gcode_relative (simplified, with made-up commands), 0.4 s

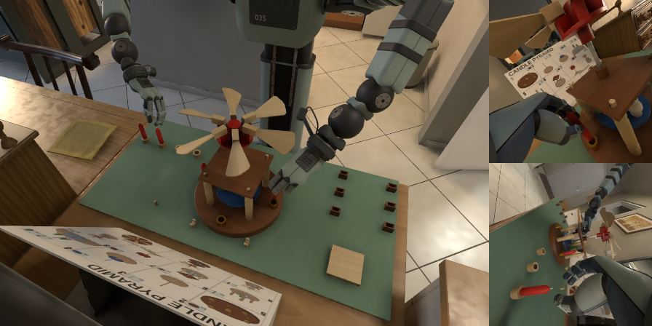R 472 -235 114, 45 11 -88, 25 94 25, 26, tips 13 20 104, 20 58 105, 5 58 105, -8 33 56. L 572 158 112, 9 -38 -92, -94 28 -20, 6, tips 13 -30 104, 20 -51 105, 5 -48 105, -8 -36 47. Base. Camera 968 244 646, -61 -25 -75, -36 93 -2

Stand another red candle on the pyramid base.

T1 G91 G1 X-0.5 Y0.3 Z0.3
T2 G91 G1 X1.1 Y-1.1 Z-7.0 A0.0 B0.0 C0.0 S0.0
